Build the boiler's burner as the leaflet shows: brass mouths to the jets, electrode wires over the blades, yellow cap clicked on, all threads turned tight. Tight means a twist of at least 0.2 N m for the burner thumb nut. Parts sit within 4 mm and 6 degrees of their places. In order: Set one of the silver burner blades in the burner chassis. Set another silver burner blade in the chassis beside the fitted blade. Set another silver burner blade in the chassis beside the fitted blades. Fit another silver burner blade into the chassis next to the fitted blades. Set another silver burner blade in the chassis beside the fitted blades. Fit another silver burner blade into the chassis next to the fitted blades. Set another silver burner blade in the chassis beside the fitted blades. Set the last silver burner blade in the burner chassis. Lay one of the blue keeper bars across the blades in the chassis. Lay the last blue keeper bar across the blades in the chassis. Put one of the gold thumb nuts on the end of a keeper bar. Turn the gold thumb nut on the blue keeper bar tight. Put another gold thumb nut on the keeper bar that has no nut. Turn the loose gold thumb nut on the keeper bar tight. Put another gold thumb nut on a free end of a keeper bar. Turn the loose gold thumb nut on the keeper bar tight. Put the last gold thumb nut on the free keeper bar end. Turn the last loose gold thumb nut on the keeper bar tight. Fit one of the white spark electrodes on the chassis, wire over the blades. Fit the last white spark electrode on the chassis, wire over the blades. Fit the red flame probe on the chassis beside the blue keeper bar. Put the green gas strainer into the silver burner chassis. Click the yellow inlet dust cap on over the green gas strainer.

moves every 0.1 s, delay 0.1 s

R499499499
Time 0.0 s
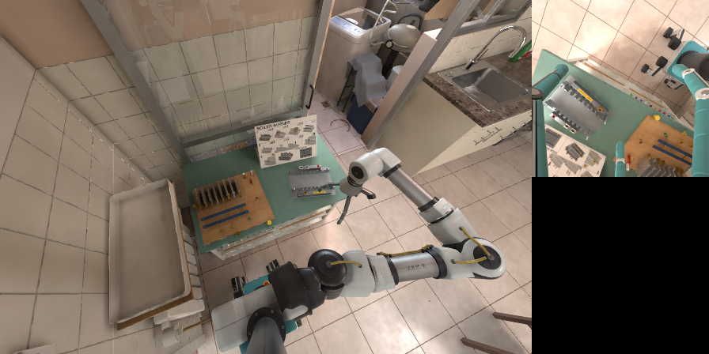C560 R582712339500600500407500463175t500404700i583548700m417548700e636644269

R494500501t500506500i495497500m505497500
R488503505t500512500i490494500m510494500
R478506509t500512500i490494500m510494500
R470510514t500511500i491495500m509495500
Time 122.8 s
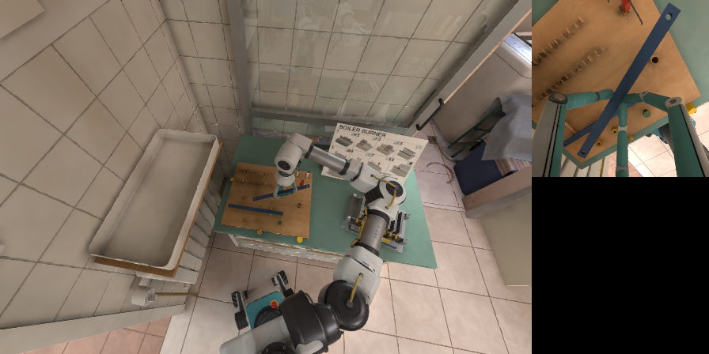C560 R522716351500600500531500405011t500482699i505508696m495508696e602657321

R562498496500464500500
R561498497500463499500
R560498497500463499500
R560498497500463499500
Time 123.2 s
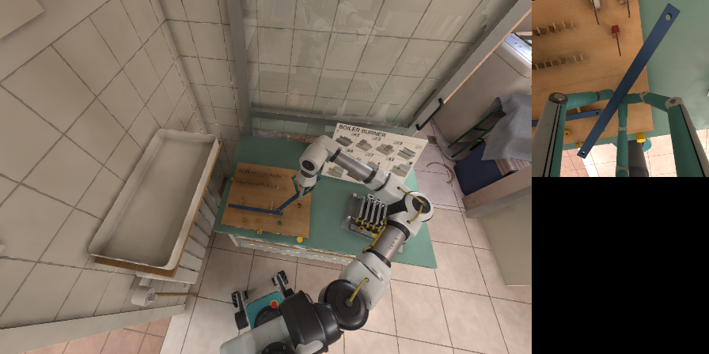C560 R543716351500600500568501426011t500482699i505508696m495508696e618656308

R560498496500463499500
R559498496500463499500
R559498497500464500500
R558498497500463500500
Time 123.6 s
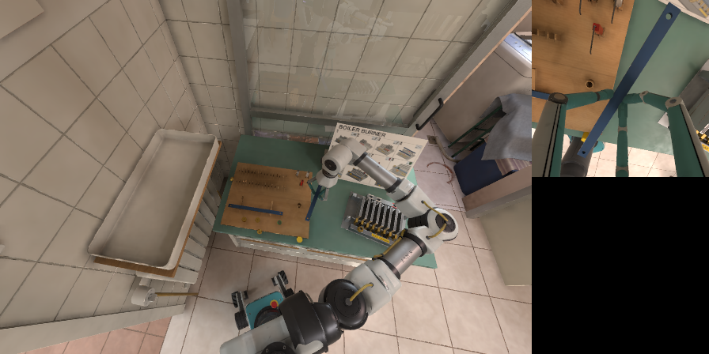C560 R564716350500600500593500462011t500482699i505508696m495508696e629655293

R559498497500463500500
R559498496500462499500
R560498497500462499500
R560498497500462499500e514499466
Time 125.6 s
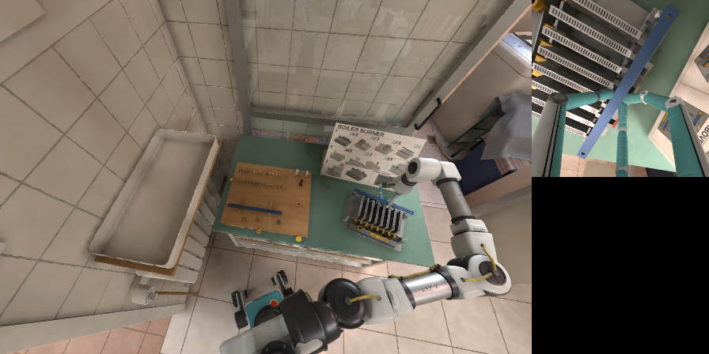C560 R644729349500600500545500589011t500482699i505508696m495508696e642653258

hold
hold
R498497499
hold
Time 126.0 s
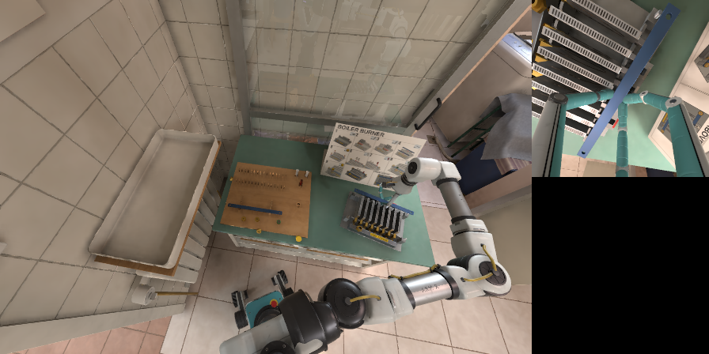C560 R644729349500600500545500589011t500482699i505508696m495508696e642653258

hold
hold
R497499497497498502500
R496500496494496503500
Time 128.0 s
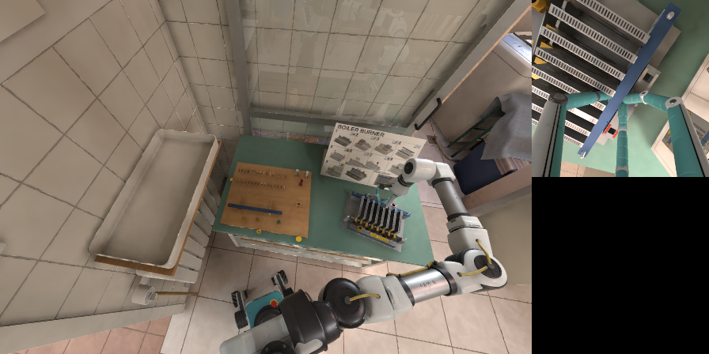C560 R643735348498600495542506591011t500482699i505508696m495508696e641653261

hold
Rt500509498i495495498m505495498
Rt500499500i499500500m500500501
Ri501500500m499500500
Rt500499500i502501500m498501500
Rt500499500i502501500m498501500
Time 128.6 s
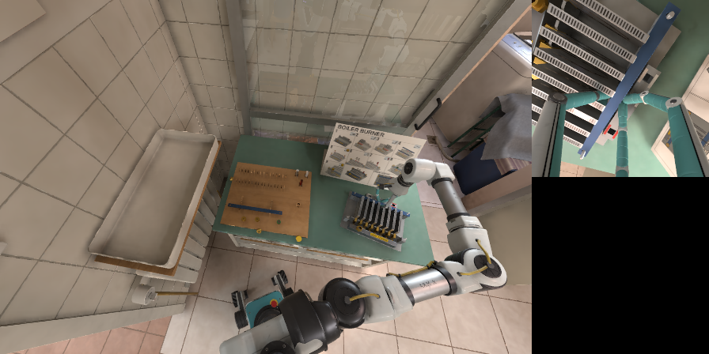C560 R643735348498600495542505591014t500480699i505508696m494508697e642653261

R499500498t500498499i503501500m497501500
Rt500493500i513505502m488505502
Ri518506503m483506503
R500499499t500497501i520506504m480506504
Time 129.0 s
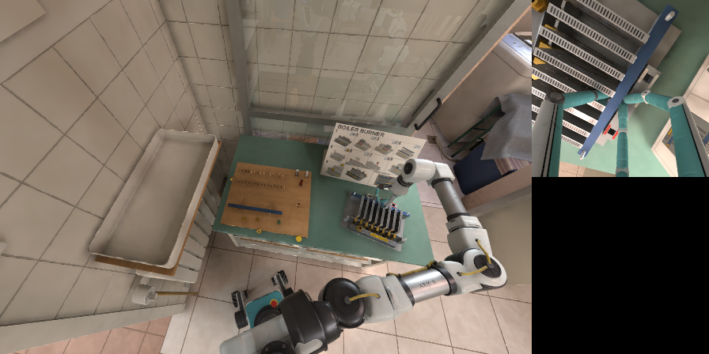C560 R643735348498600495542505591019t500477699i508509696m492509696e642653261

Ri517505504m483505504
R500495499t500501500i514504503m486505503
R500485499i511503503
R495470499500501500500m494503502
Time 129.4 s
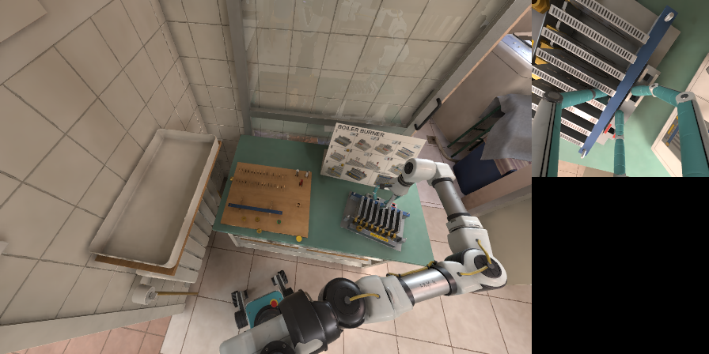C560 R643734348498600495542505591044t500474700i526514699m474513699e642653262

R485453498500504500500i496499500m504499500e499500503
R469451497500510500500i491498499m508497499e499501504
R450463497499518499500i491497499m508497499e499504505
R437478497500524498500i495498499m505498499
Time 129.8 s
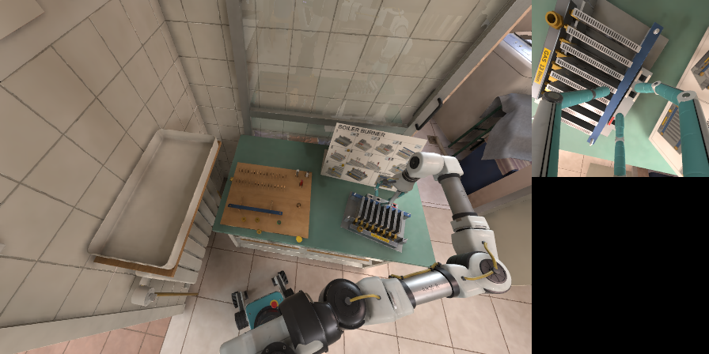C560 R639721346497600495546505589047t500474700i528515700m472515700e642651260

R430490495499528498500
R429497495500531499500
R430499496500534499500
R432499496500536499500
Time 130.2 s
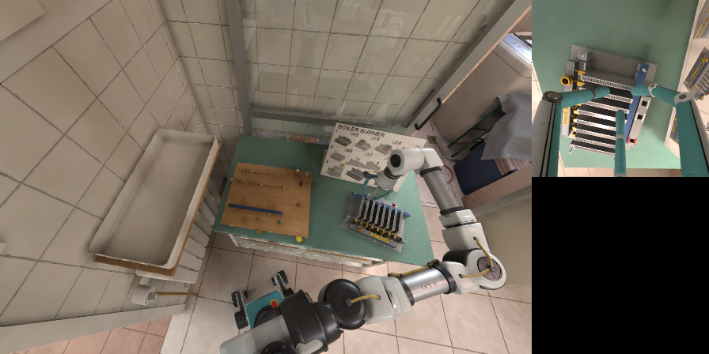C560 R614716346499600496574504567040t500474700i523513700m477513699e641652264

R433498496500537499500
R434499496500537499500
R435498496500538499500
R436498496500539499500
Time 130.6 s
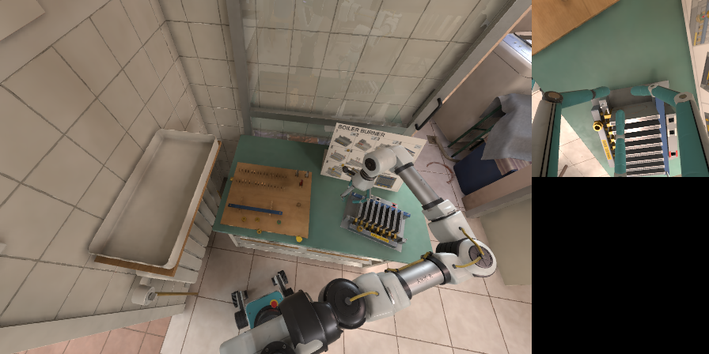C560 R594716345499600496594502535040t500474700i523513700m477513699e639652271

R436498496500540499500
R437499496500541499500
R437499496500541499500
R437499496501541499500
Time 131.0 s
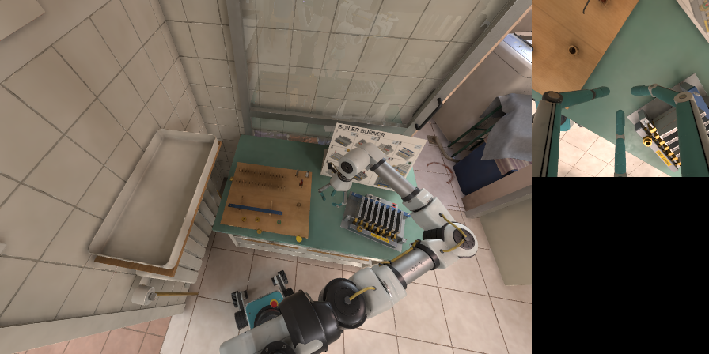C560 R572716344499600497599500489040t500474700i523513700m477513699e634654283

R437499496501540499500
R436498496501540499500e472504542
R436498496500540499500e468501543
R436498497500540499500e463501544
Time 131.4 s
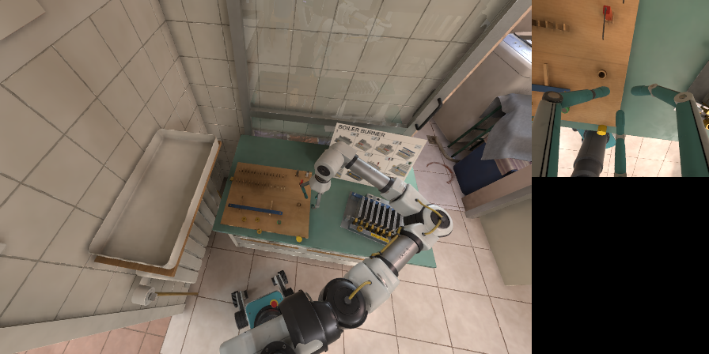C560 R551716343499600498583499444040t500474700i523513700m477513699e626656298

R436499496501539499500
R435499496501538500500
R433499496501537500500
R432498496501536500500
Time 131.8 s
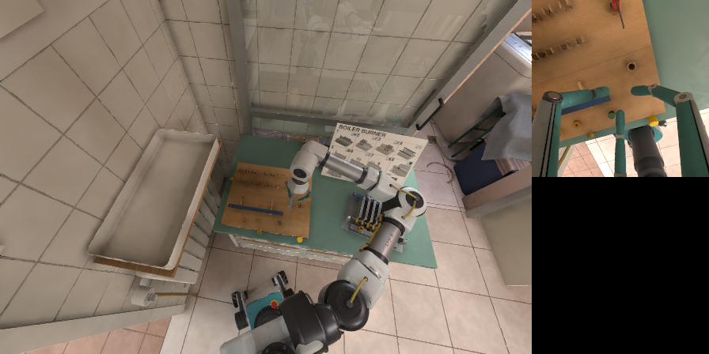C560 R529716342500600499549499413040t500474700i523513700m477513699e612656314

R431499496501534500500
R430501495501532500500e442500532
R429504495501530500500
R436516496501525500500
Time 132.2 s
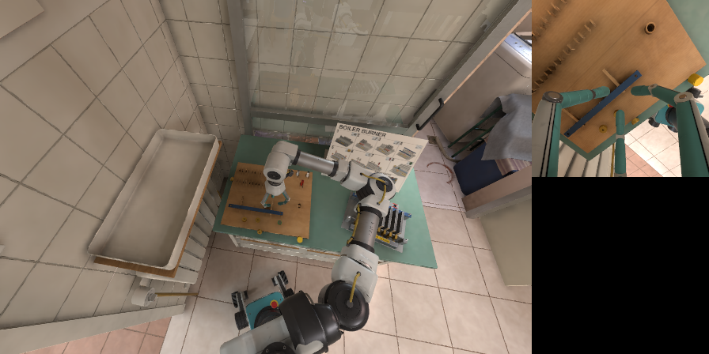C560 R506716341500600499510499401040t500474700i523513700m477513699e592657327

R450533496500519500500
R468544497500512500500
R485543498
R495532499501502501500
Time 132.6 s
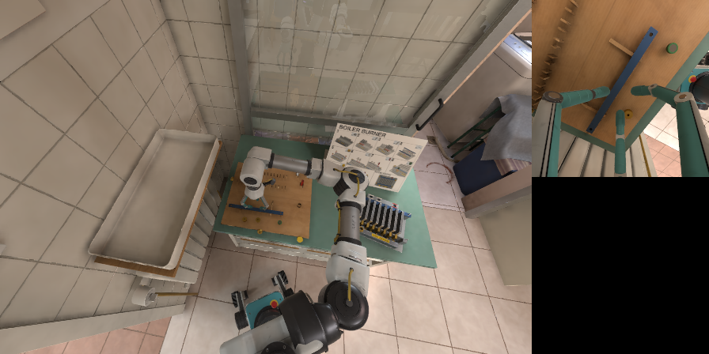C560 R488725340501600499485499401040t500474700i523513700m477513699e575661334

R499517498
hold
hold
R500499499
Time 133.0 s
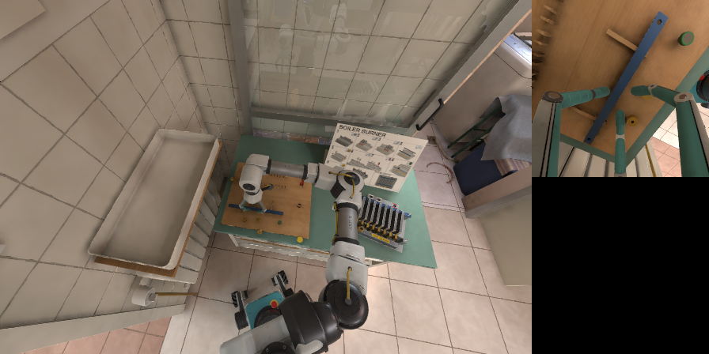C560 R486734340500600500483500401040t500474700i523513700m477513699e575665334

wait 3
R500499499
hold
hold
R500504499
R500509499
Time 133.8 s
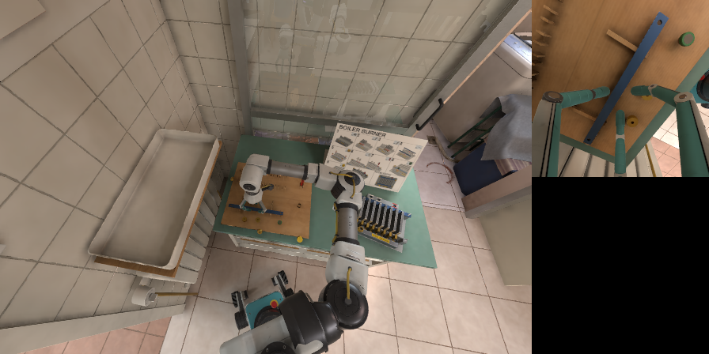C560 R486734340500600500483500401040t500474700i523513700m477513699e575665333

R500514499
R500515499
R499515499
R500513498
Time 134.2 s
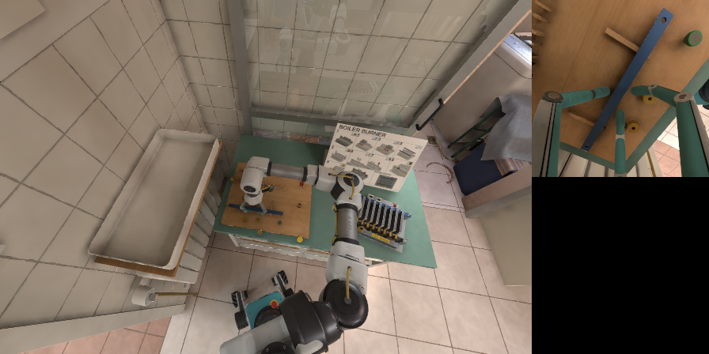C560 R487739341500600500483500401040t500474700i523513700m477513699e575667333

R500509499
hold
R499500499
hold
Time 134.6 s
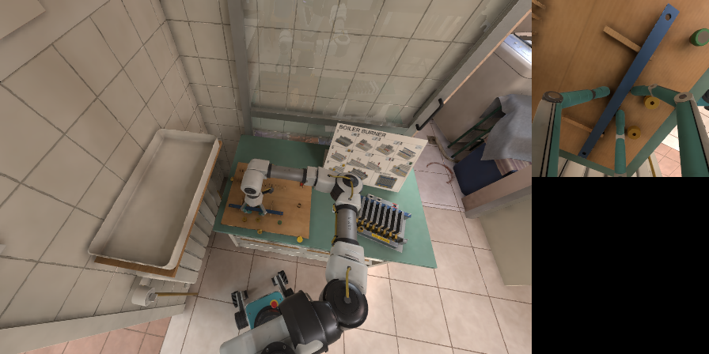C560 R487742340500600500483500401040t500474700i523513700m477513699e575669333

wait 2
Rt500503500i497499500m502499500
Rt500509500i493496500m507496500
Rt500512500i489494500m510494500
Rt500502499i498499499m502499499
Rt500506497i493495497m507496497
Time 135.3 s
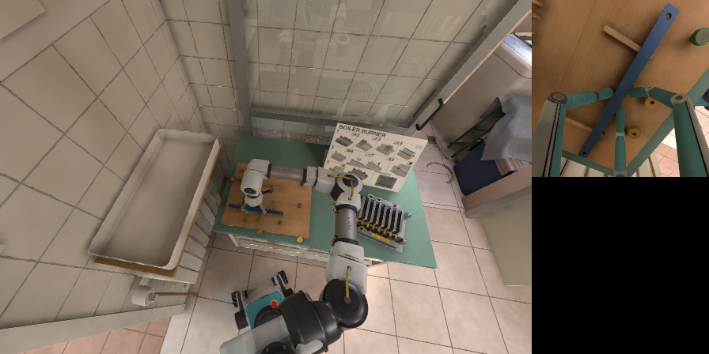C560 R487742340500600500483500401026t500481700i517510700m483510700e575669333

Rt500512495i487491494m514491494
Rt500516495i482488493m518488493
R500497499t500516495i487489494m512489495
R500494499t500519494i492488496m506489497
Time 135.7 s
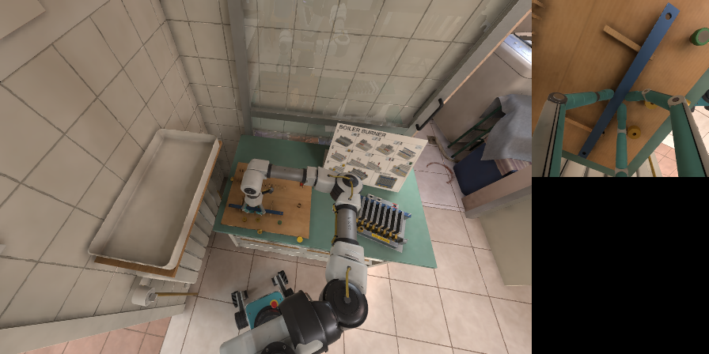C560 R487742340500600500483500401014t500482698i508508697m492508696e575669333

R499491499t500518494i496488497m504489497
R499488499t500517495i490490495m510490495
R499485499
R500481499
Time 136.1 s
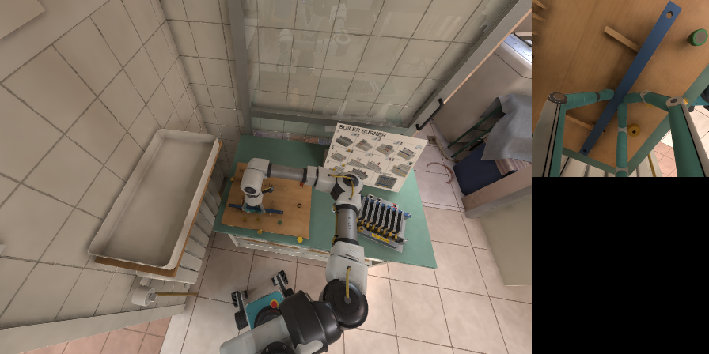C560 R486740340500600500483500401013t500482698i506508696m493508696e575668333

R500476498
R500469498
R505457498e506479500
R513448497
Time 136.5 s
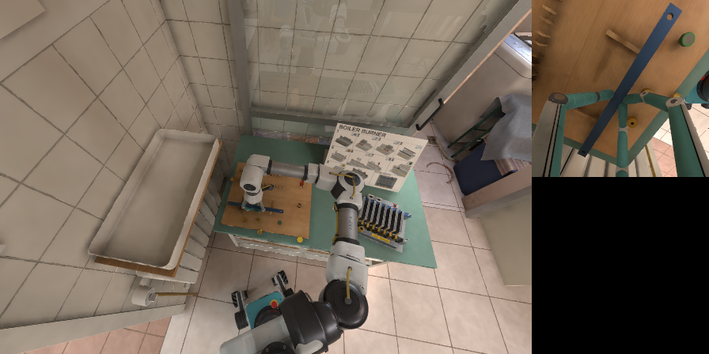C560 R487733340500600500483500401012t500483699i505508696m494508696e575665333

R533453492500501500500
R553466488
R569481485500503500500
R574491484500503499500
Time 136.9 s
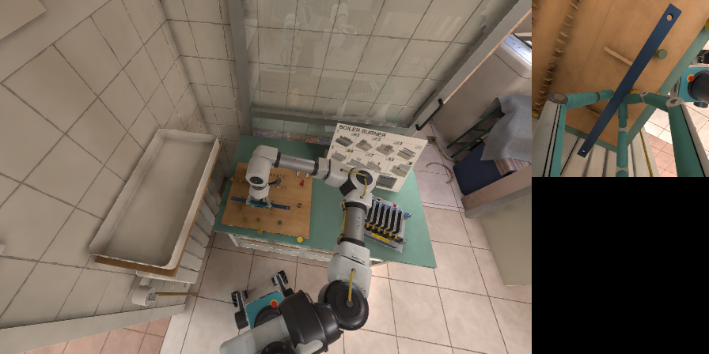C560 R496718339500600500483500402012t500483699i505508696m494508696e584658331

R575497483499504499500i492488496
R575499483499504499500
R575499483499504499500
R575498483500504499500
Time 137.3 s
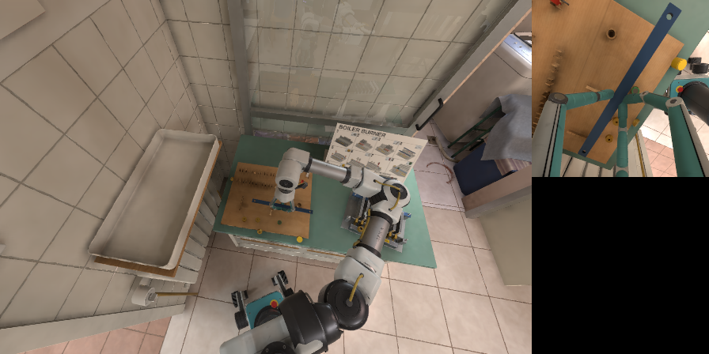C560 R522716334500600500478500402012t500483699i505508696m494508696e608657317

R574497483
R574498483500502499500
R574498484500503500500
R575498484500504500500i492488495m508489496e542492417
